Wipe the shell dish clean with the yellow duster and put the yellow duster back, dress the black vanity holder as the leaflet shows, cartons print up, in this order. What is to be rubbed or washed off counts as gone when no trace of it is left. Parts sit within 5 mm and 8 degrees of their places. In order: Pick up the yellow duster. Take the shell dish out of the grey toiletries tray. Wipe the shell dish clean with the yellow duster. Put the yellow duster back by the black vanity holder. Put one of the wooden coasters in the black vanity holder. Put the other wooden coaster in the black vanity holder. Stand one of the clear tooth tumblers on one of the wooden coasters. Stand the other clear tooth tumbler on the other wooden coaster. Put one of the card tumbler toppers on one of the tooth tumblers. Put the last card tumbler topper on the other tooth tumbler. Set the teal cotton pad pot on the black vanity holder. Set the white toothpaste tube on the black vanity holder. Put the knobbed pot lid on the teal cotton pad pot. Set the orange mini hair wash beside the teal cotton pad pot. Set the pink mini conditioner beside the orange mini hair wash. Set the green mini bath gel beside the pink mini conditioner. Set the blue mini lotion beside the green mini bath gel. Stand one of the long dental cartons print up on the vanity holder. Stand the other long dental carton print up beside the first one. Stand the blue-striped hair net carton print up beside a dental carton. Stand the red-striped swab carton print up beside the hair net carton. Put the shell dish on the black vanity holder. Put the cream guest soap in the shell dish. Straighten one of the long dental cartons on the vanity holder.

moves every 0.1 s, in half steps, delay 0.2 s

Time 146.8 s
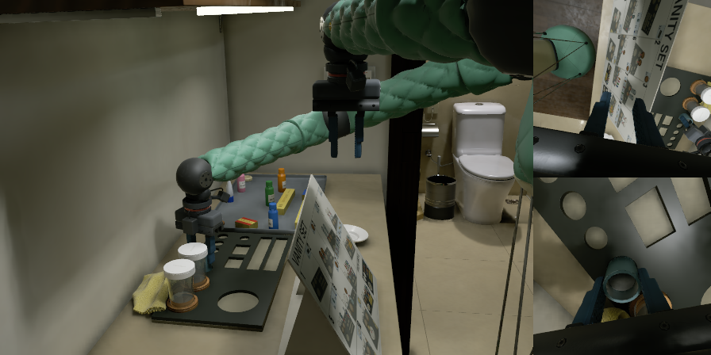C518 R455644535500600500586500450042e551574617 L532561467501600500402501521030e553497343

R502496499
hold
hold
hold
hold
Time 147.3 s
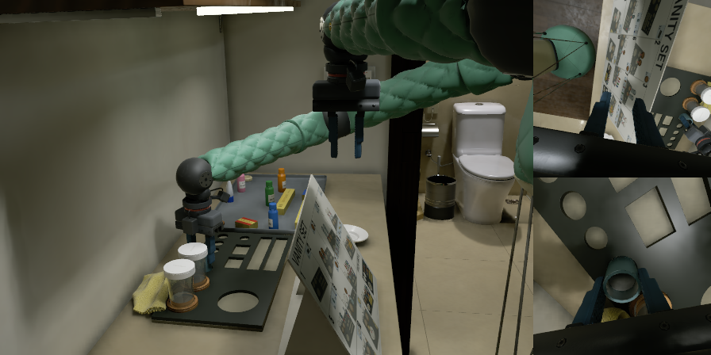C518 R455644535501600500586500450042e551575617 L532562467501600500402501521030e553497343

hold
R502496499500500500514
hold
hold
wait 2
R504484499
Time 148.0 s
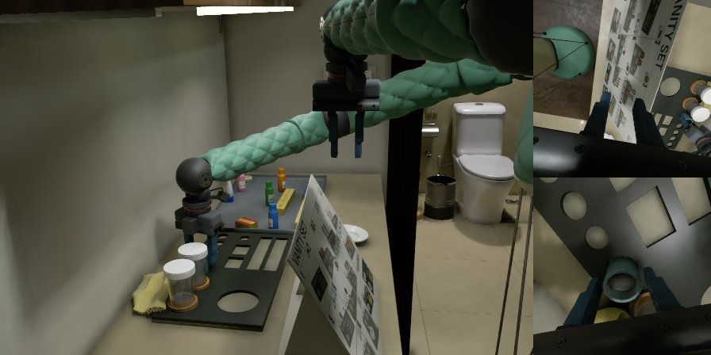C518 R455644536501600500586500450056e551575617 L532561467501600500402501521030e553497343

R504468500
R507446512501498502500
R511430528500496500500
R518438559500492500500
R525464584500490500500
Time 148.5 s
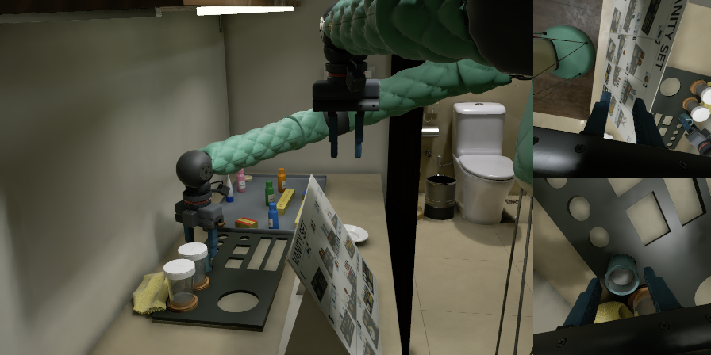C518 R455638537500600500587500450056e552572619 L532561467501600500402501521030e553497343

R529478600500490500500e538480556
R532484603500488500500e543478557
R532486601500488500500e543480552
R530484602500488500497
R530484602499488498497
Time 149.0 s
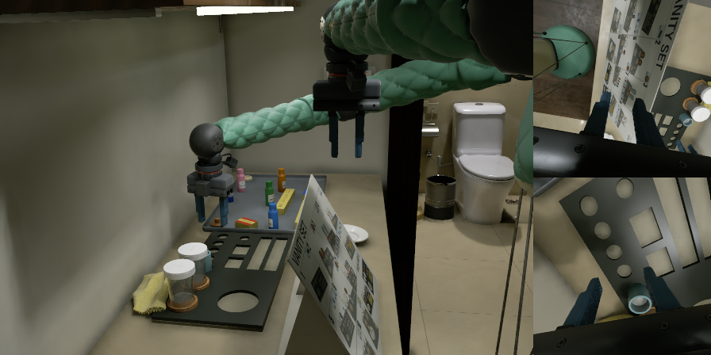C518 R461628559500600500591500459056e563565637 L533561467500600500402501521030e553497343

R531484599499488498500
R529484600500488500500
R527484601500488500500
R525484602502488499500e537478531
R522484605502488499500e537476529
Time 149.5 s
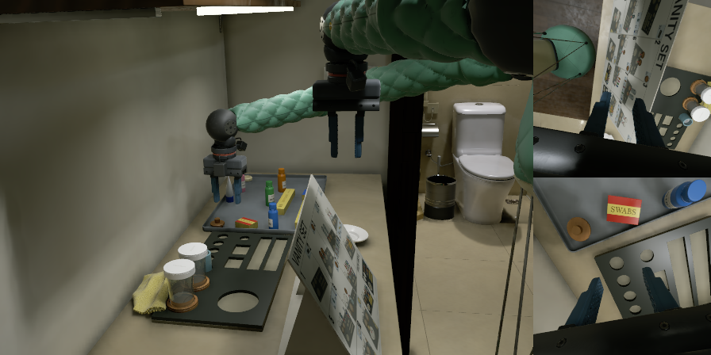C518 R469625588500600499595500470053e579558653 L532561467501600500402501521030e554498343

R517484603500488500500e530480523
R512484607500488500500e529486519
R506482607501488502500e520488514
R501482604501488502500e510486509
R490482604500488500500
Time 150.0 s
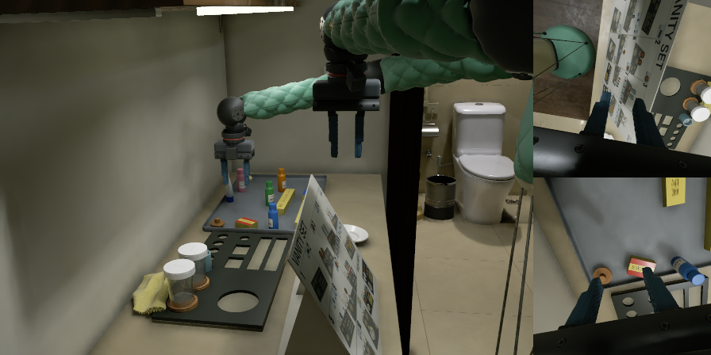C518 R474622618500600500598500481053e592551663 L533561467500600500402501521030e554498343

R480484599502488499500
R472484602502488499500
R469486595501488502500
R473506581501490502500
R479530563503494501500
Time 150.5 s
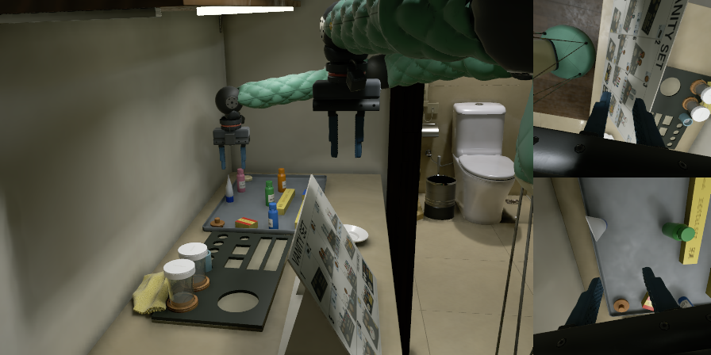C518 R469618647501600500600499493053e594547665 L532561467500600500402501521030e554498343

R487538533503496501500
R497530510
R501518497
hold
R503496497
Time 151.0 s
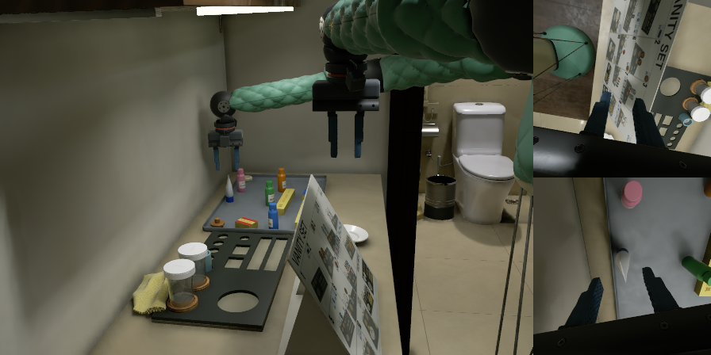C518 R464625661500600500600500499053e591550662 L532561467501600500402501521030e554498343

hold
R503498497500500500497
R503506497500498500500
R503516497500494500496
R503532497e474516482
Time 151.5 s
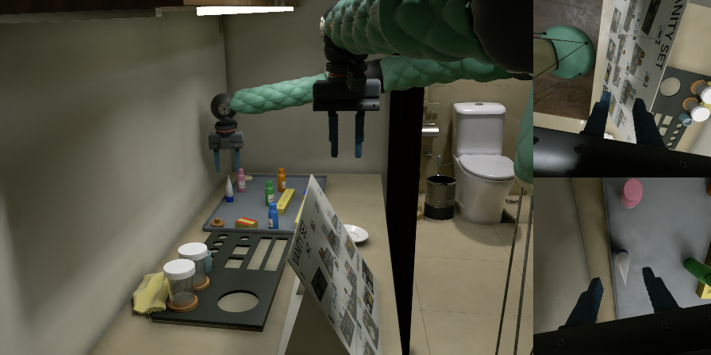C518 R464626661500600500600500499050e591551662 L533561467500600500402501521030e554498343

R503544497500498500496
R503548497
R503550497500500500496
R504550499
R503544497500500500497
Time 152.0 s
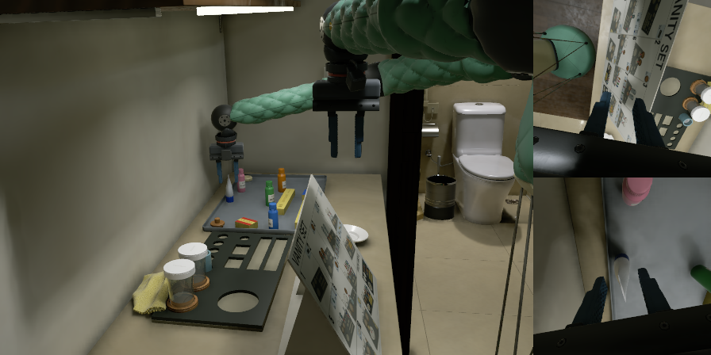C518 R464639661500600500600500502038e589555660 L532561467501600500402501521030e554498343

R504532499
R504518499
R502506499
R501498497
hold
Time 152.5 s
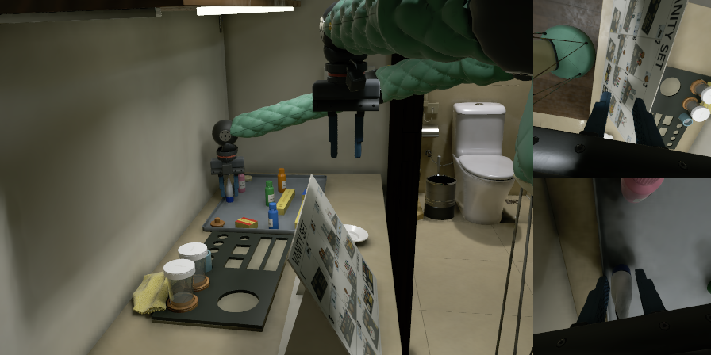C518 R464648661501600499600499502035e587559658 L532561467501600500402501521030e554498343

R501494497501500502496
hold
R504496499
R504496499500500500496
hold
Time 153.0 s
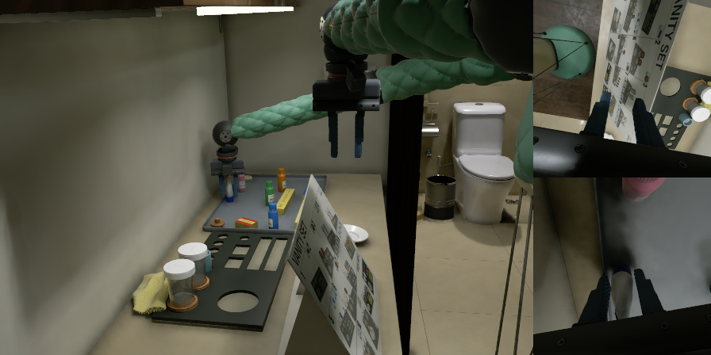C518 R464649661500600500600500502031e588559658 L532561467500600500402501521030e554498343

R501496497500500500496
hold
hold
R504494499
R504482499502500499496
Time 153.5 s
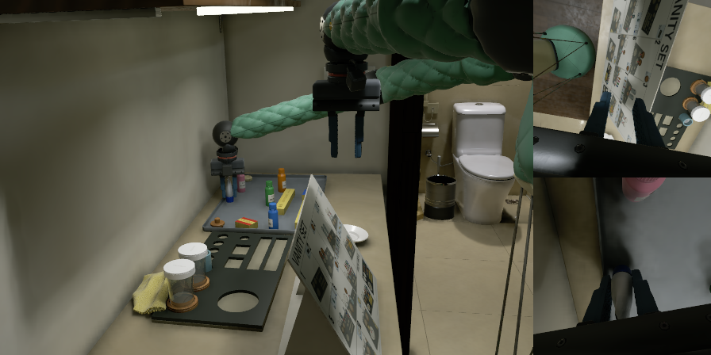C518 R464649661500600500600500502026e587559658 L532561467500600500402501521030e554498343

R503468497
R505444485
R508428469500502500500e494478502
R512440442498506501500
R518466412498506501500
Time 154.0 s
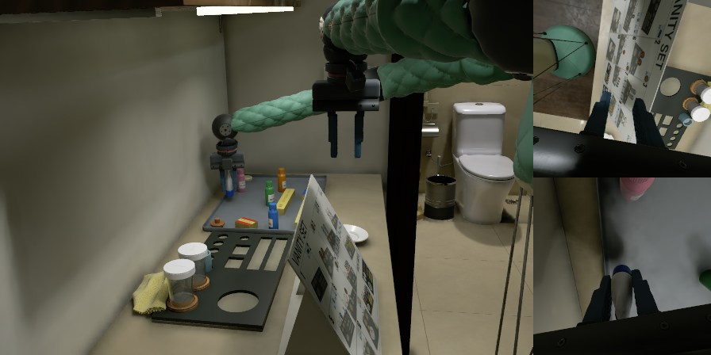C518 R464641659500600501600500502026e589557660 L532561467501600500402501521030e554498343

R521484396500508500500
R518494395499508498500
R519498392499508498500e477510485
R522498393500508500500e477512485
R522494393498508501500e477516483
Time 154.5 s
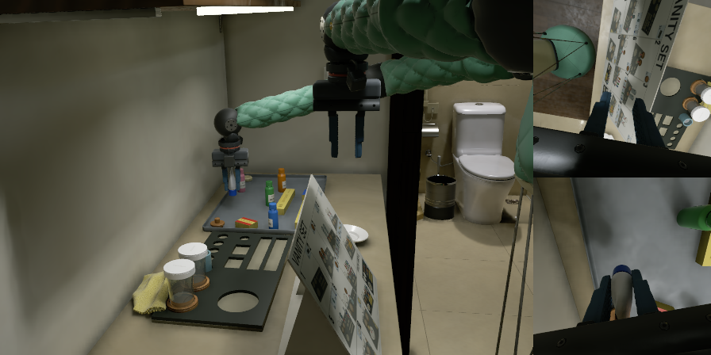C518 R469634634500600500600500495026e591554662 L533561467501600500402501521030e554498343

R522496393498508501500
R521494396500508500500
R521496392500508500500
R520496394500508500500
R521498396499508498500
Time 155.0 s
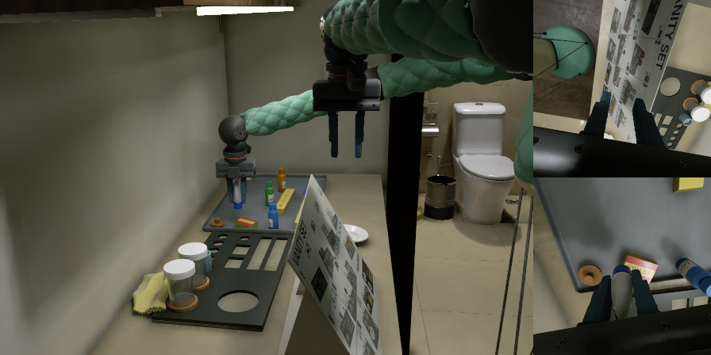C518 R475634602500600500599501486026e587557659 L533561467500600500402501521030e554498343

R520502401499508498500e460522468
R518508410500506500500
R513516444500504500500
R507522478
R503516497
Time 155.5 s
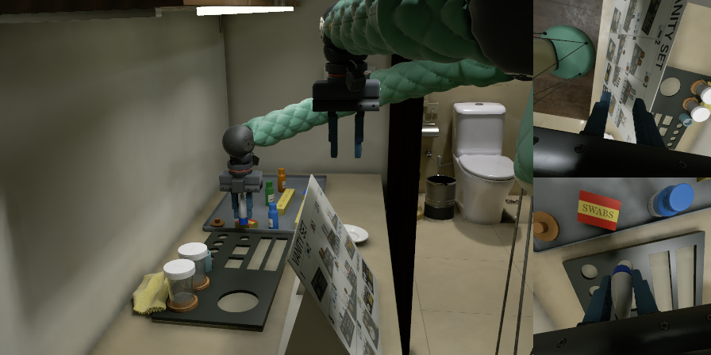C518 R479636579500600500598500480026e582561654 L532561467501600500402501521030e554498343

R502504499
hold
hold
hold
hold
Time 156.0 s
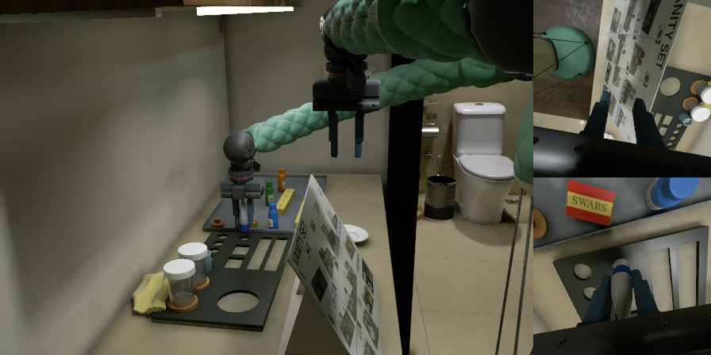C518 R480640578500600500598500479026e581563652 L533561467500600500402501521030e553498343

R502498499
R502502499
R501506497499500503500
R501508497
R502508499
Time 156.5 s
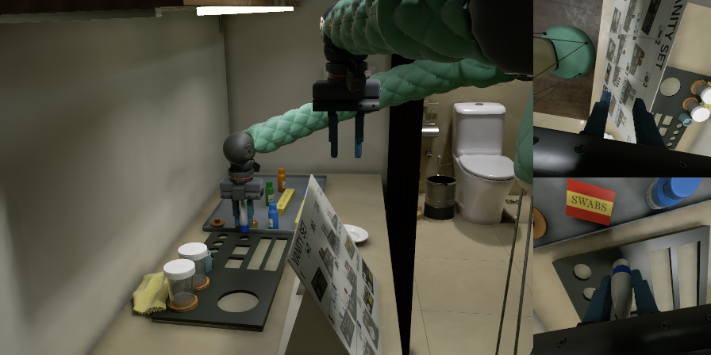C518 R479640578500600500598500479026e581564652 L532561467501600500402501521030e554498343

R501506497
R501506497
R501508497
R504506499
R504504499
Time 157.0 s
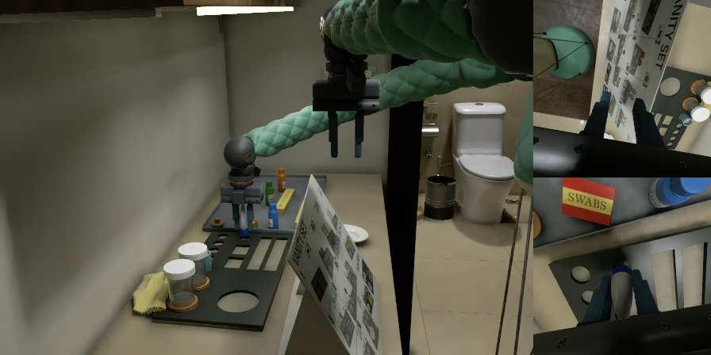C518 R479643578499600500598501479026e581565652 L532561467501600500402501521030e554498343

R502504499
hold
R504500499
R504500499
R502502499
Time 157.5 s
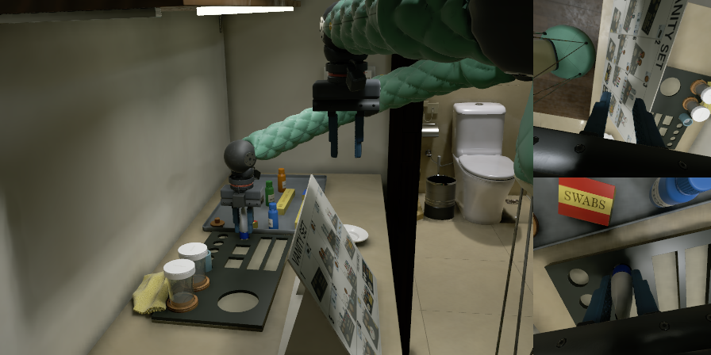C518 R479645578499600500598501479026e581566651 L532561467501600500402501521030e553498343

R501502497
R501504497
R502504499
R502504499
hold
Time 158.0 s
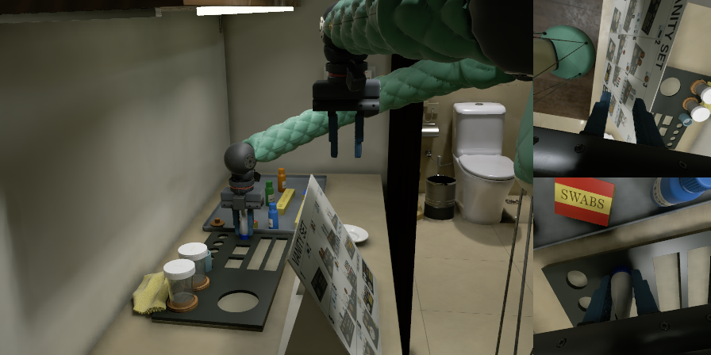C518 R479647578499600500598500479026e581567651 L532561467501600500402501521030e554498343

R504496499
hold
R501496497
hold
hold
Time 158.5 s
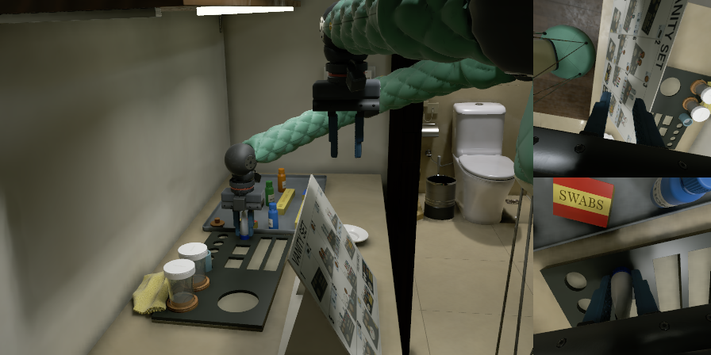C518 R479648578499600500598500479026e581567651 L532561467501600500402501521030e553498343

hold
R502496499500500500513
hold
hold
R503496497
R503494497
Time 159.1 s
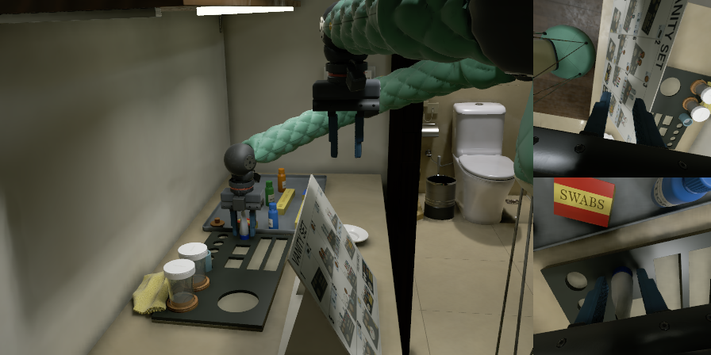C518 R479648578500600500598500479039e581567651 L532561467501600500402501521030e554498343

R504484499
R502470499
R502448499
R502428499
R498416501500502500500
R495414508500504500497
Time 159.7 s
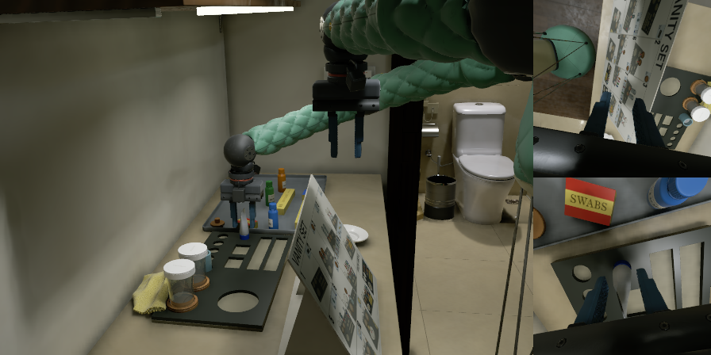C518 R479639579499600500598500479039e581565652 L532561467501600500402501521030e554498343

R481426529500512500500
R463440550500520500500
R452466565500526500496e479486491
R445486574502530499500
R446506574502528499500
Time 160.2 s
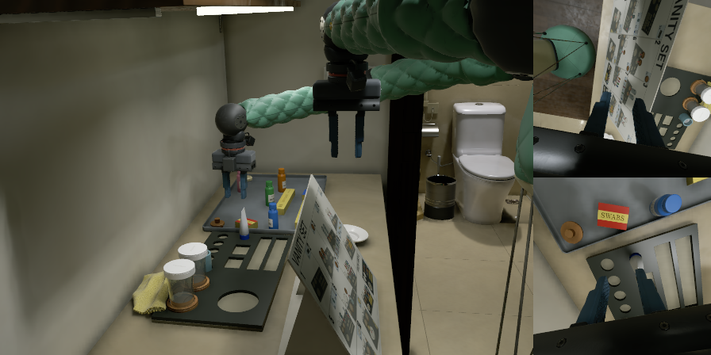C518 R473621587499600499595500468032e581558655 L533561467500600500402501521030e553498343

R452526565500526500496
R462544553501522502500
R475558535501516502500
R488564519
R495562510503504501500
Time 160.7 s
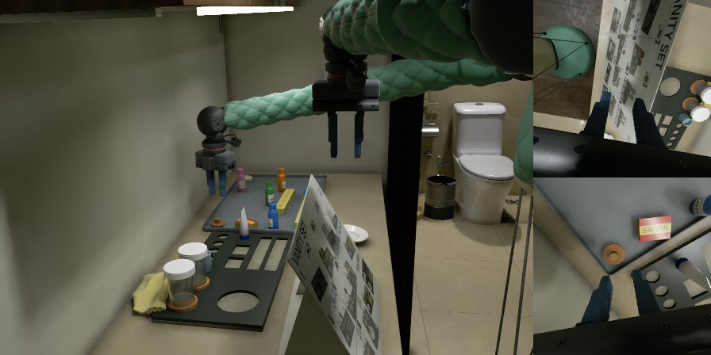C518 R459628604500600499585500447028e578559652 L532561467501600500402501521030e554498343

R500552504
R499534498
R502516499
R504504499500500500500
hold
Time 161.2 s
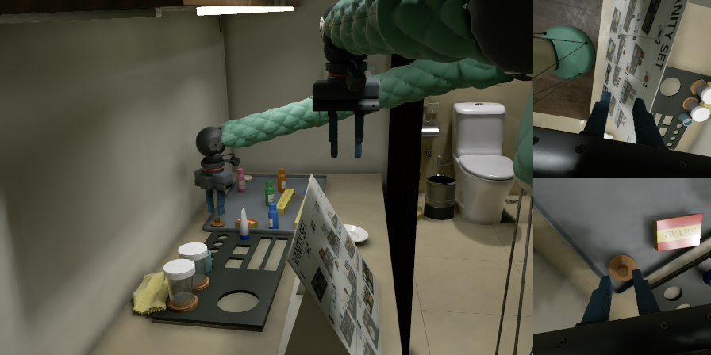C518 R458642607500600500583500444028e576565649 L532561467501600500402501521030e554498343

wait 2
R503502497
R503510497500500500496
R503518497e483510483
R502520499
R502516499501500502500
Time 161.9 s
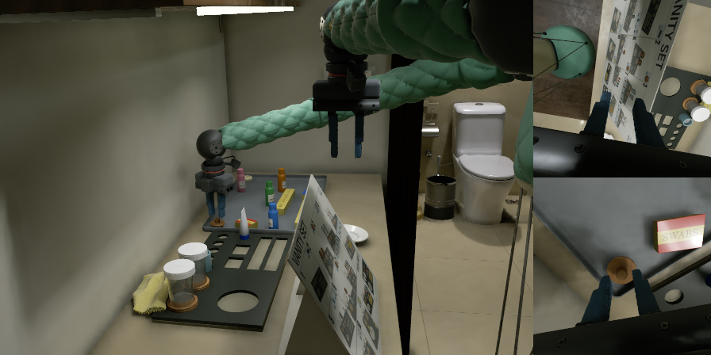C518 R458644607500600500583500444024e576566648 L532561467500600500402501521030e554498343

R504510499
R503502497
hold
R501496497500500500492
hold
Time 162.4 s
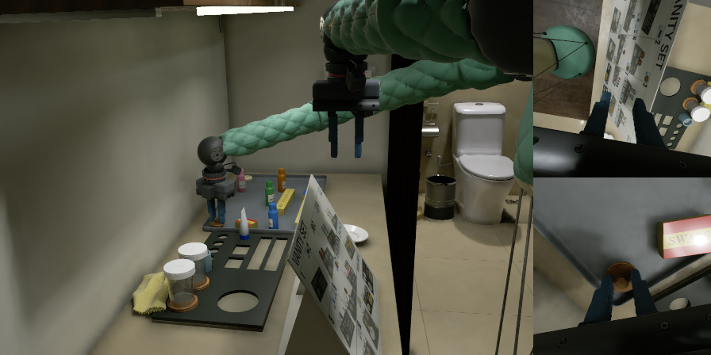C518 R458649607500600500583500444024e576567648 L532561467501600500402501521030e554498343

hold
hold
R504496499500500500493
hold
R504494499
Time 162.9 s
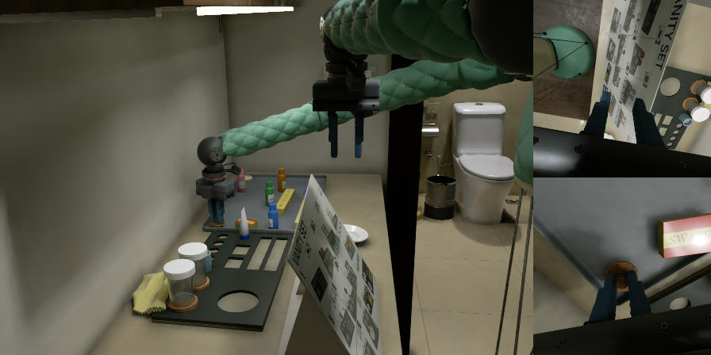C518 R458649607500600500583500444016e576567648 L532561467501600500402501521030e554498343

R501482497
R500468496500500500494
R501446487
R503432473
R501440446500502500500
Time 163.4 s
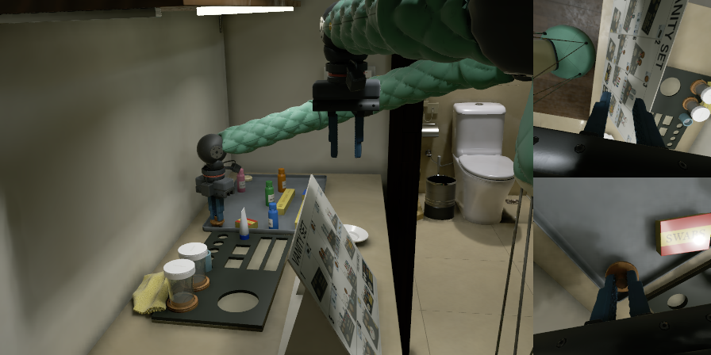C518 R458645606500600500583500444015e576565649 L532561467501600500402501521030e554498343

R498452420e461498470
R496464405
R497470401
R496474399500502500500
R497472401
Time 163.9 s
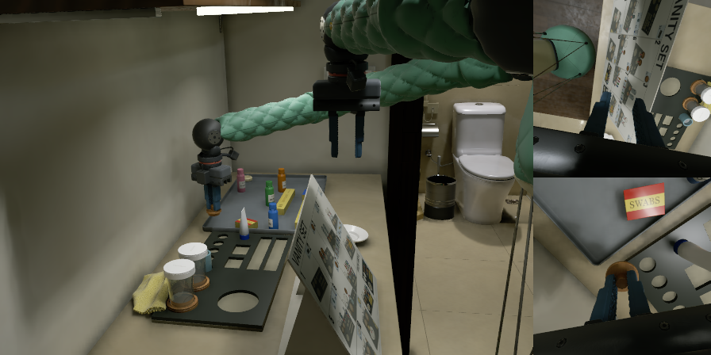C518 R457632588500600500582500443015e570563644 L532561467501600500402501521030e554498343

R499472400e449506449
R499472400
R498472403
R498474403500502500500
R498476403
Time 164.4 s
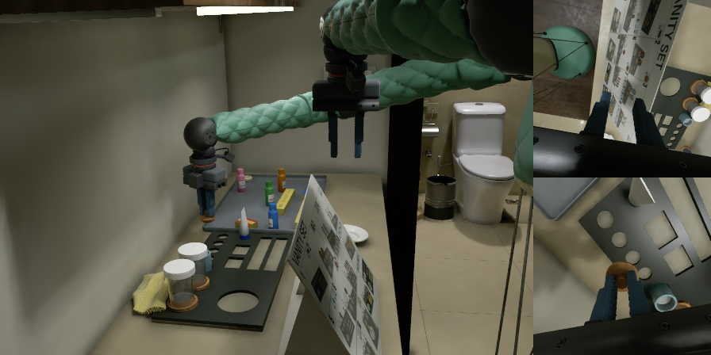C518 R456626563500600500582500443015e561564635 L532561467501600500402501521030e553498343

R497482407
R500506427
R501530451
R502536476e484516468
R501526491
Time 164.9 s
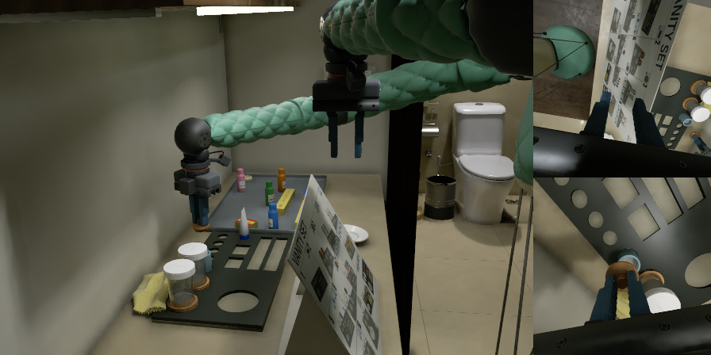C518 R455624537500600500581500442015e551569621 L532561467501600500402501521030e553498343

R503512501
hold
R502496499500502500500
hold
hold
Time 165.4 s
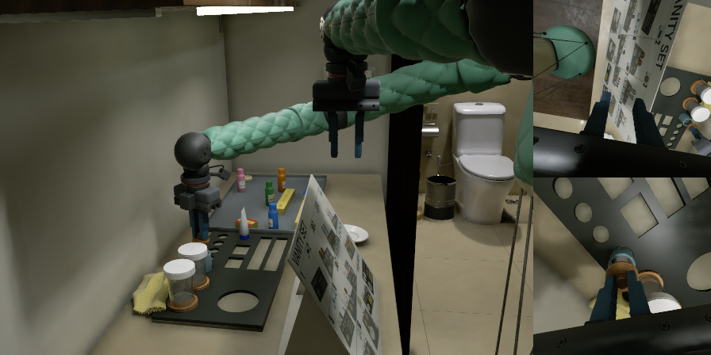C518 R455629535500600500581500442015e551570620 L533561467500600500402501521030e553497343

hold
hold
R504496500
hold
R504498500
hold
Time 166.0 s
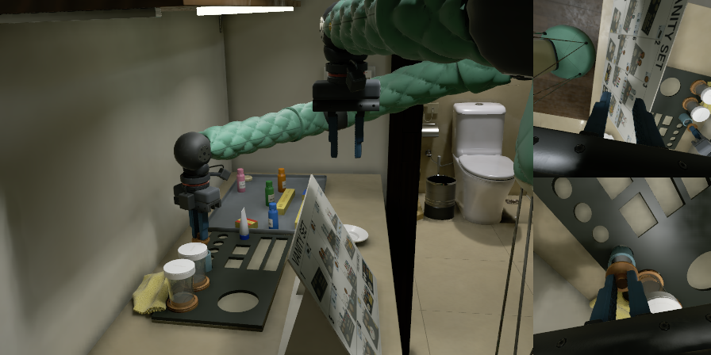C518 R455629535500600500581500441015e551570620 L532561467501600500402501521030e553497343

hold
hold
R502498499
R502502499
R501506497
R501508497
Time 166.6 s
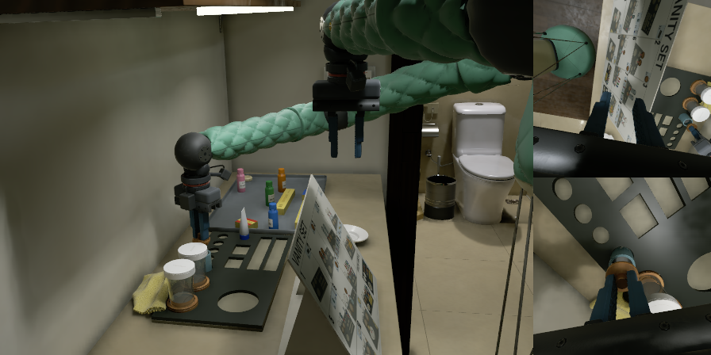C518 R455630536500600500581500441015e551570620 L532561467501600500402501521030e553497343

R502508499
R502508499
R502508499
R502508499
R502506499
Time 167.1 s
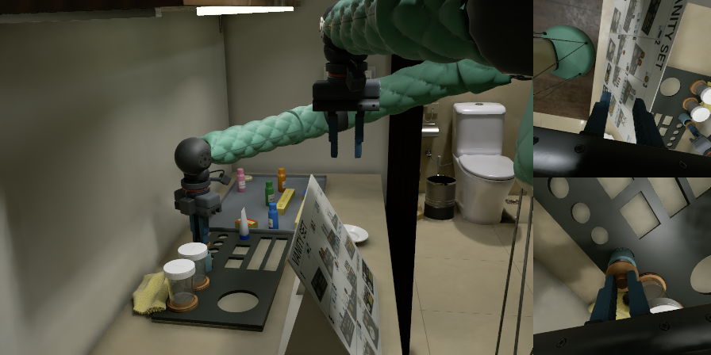C518 R455633536500600500581500441015e551571619 L532561467501600500402501521030e553497343

R502506499
R501506497
hold
R504500499
R504500499
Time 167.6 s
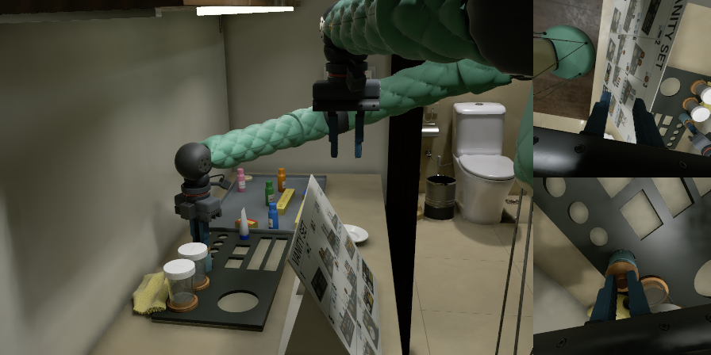C518 R455636536500600500581500441015e551572619 L532561467500600500402501521030e553497343

R502502499
R502504499
R502504499
R502504499
R504504499
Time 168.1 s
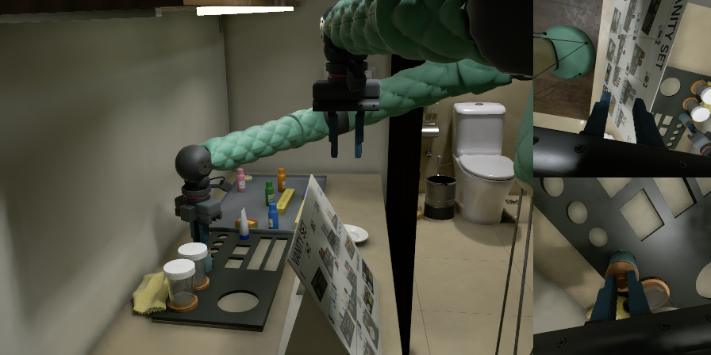C518 R455637536500600500581500441015e551573618 L532561467500600500402501521030e553497343

R504496499
hold
hold
hold
hold
hold
